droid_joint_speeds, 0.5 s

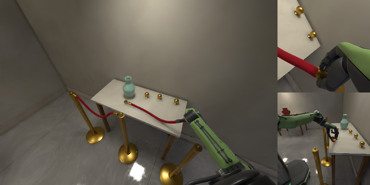R joints -1 41 92 -65 30, 454 -516 955, -12 -39 -91, 89 -45 7, 22, tips 15 27 124, 24 64 126, 6 64 125, -10 43 56. Torso joints 865. Base. Camera 129 -25 1628, 71 -21 -67, -28 -96 0

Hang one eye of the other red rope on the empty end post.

[0.02, -0.01, -0.02, 0.00, -0.02, 0.93, 0.000, 0.000, 0.000, 0.000, 0.000, 0.000, 0.000, 0.000, 0.000, 0.000, 0.000, 0.000, 0.000, -0.159, 0.005, -0.141]
